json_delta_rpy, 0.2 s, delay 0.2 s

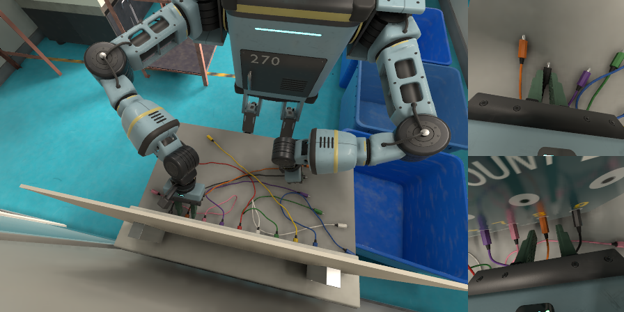R 581 -213 76, 47 0 -88, 0 -100 0, 35. L 359 143 15, -6 43 -90, 99 10 -1, 13. Base. Camera 675 -15 765, -42 -12 -90, -21 98 -3

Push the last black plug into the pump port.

{"right": {"position": {"x": -10.7, "y": -10.3, "z": 3.3}, "rotation": {"roll": 0.3, "pitch": 0.7, "yaw": -7.8}}, "left": {"position": {"x": 6.1, "y": -10.1, "z": 25.5}, "rotation": {"roll": -0.7, "pitch": -0.9, "yaw": -6.0}, "grip": 0.00}}
